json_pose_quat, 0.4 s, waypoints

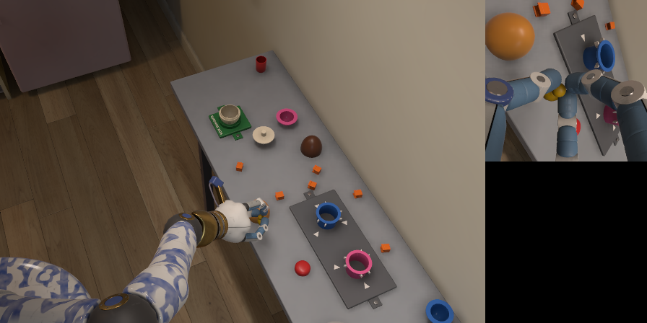R 615 188 104, 72 35 -60, 64 -66 39, 8, tips 0 -14 146, 7 4 144, -12 8 146. Base. Camera 429 -417 1181, 14 57 -81, 97 -23 0
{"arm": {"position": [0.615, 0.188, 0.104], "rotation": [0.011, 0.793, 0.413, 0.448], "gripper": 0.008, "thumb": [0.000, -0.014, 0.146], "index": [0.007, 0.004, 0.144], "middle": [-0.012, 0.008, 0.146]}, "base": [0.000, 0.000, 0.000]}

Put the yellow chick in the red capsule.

{"arm": {"position": [0.615, 0.188, 0.125], "gripper": 0.000, "thumb": [0.000, -0.010, 0.144], "middle": [-0.010, 0.003, 0.144]}}
